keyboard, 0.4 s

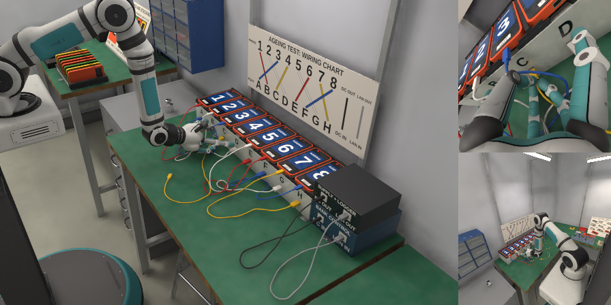R -59 821 1282, 76 42 50, -37 91 -19, 3, tips 0 -6 142, 89 -29 145, 9 8 145, -8 8 145, -88 -28 146. Base. Camera 861, -1 57 82, 100 1 0

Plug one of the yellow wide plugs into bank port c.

> d2 f1 w1 i1 l2 x3
